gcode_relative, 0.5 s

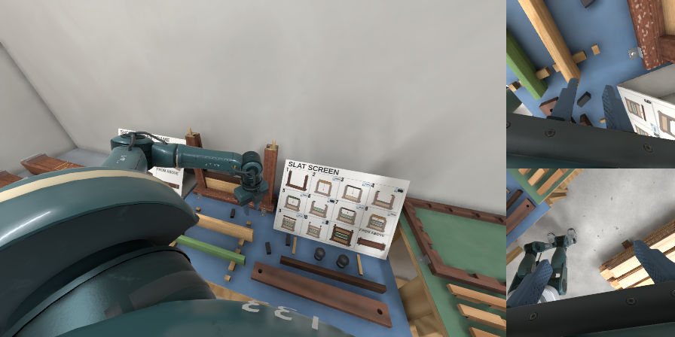R 349 -443 545, 0 0 -100, 0 -100 0, 110. L 391 330 144, 0 0 -100, 97 -23 0, 34. Base. Head 42 38. Camera 94 58 648, 59 53 -61, 67 -75 0

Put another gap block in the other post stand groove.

T2 G91 G1 X-14.7 Y-61.0 Z-36.8 A13.6 B-3.2 C-14.5 S34.0
